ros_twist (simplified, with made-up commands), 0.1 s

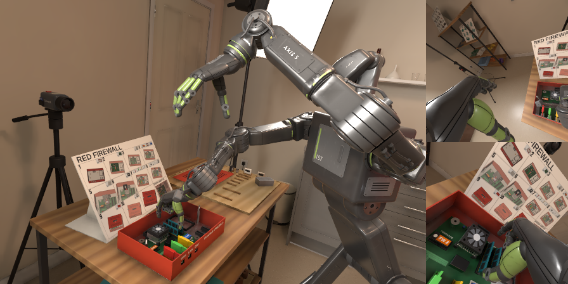R 616 -82 67, 3 -7 -100, 71 -70 7, 52, tips 15 1 124, 15 92 125, 6 43 74, -10 40 66, -22 39 60. L 578 122 478, 0 0 -100, -100 0 0, 96, tips 15 12 123, 21 -106 124, 4 -106 125, -13 -107 122, -28 -104 102. Base. Camera 708 723 568, -25 -93 -25, -97 23 11

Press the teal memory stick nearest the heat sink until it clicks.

right_twist: {linear: {x: 0.073, y: -0.069, z: 0.039}, angular: {x: -0.50, y: -0.55, z: -0.01}}
right_gripper: {position: 0.052}
right_thumb: {thumb_x: 0.000, thumb_y: 0.000, thumb_z: 0.000}
right_index: {index_x: 0.000, index_y: 0.000, index_z: 0.000}
right_middle: {middle_x: 0.000, middle_y: 0.000, middle_z: 0.000}
right_ring: {ring_x: 0.000, ring_y: 0.000, ring_z: 0.000}
right_little: {little_x: 0.000, little_y: 0.000, little_z: 0.000}
left_twist: {linear: {x: 0.000, y: 0.000, z: 0.000}, angular: {x: 0.00, y: 0.00, z: 0.00}}
left_gripper: {position: 0.096}
left_thumb: {thumb_x: 0.000, thumb_y: 0.000, thumb_z: 0.000}
left_index: {index_x: 0.000, index_y: 0.000, index_z: 0.000}
left_middle: {middle_x: 0.000, middle_y: 0.000, middle_z: 0.000}
left_ring: {ring_x: 0.000, ring_y: 0.000, ring_z: 0.000}
left_little: {little_x: 0.000, little_y: 0.000, little_z: 0.000}
cmd_vel: {linear: {x: 0.000, y: 0.000}, angular: {z: 0.00}}
